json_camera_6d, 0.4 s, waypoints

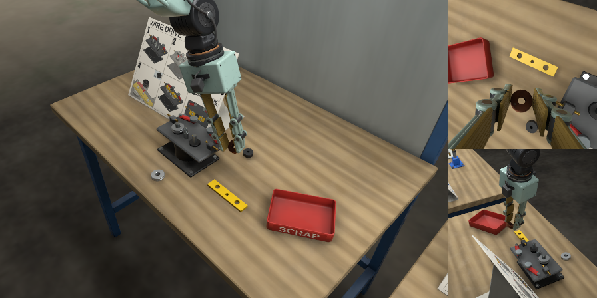R 19 -20 1005, 26 83 50, -82 -9 57, 38. Camera 802, 0 -74 -67
{"arm": {"position": [0.019, -0.020, 1.005], "rotation": [-0.518, 0.550, -0.655, -0.816, -0.089, 0.571], "gripper": 0.038}}

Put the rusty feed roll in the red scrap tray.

{"arm": {"position": [0.064, 0.012, 0.985], "rotation": [-0.948, 0.293, -0.123, -0.280, -0.590, 0.757], "gripper": 0.029}}
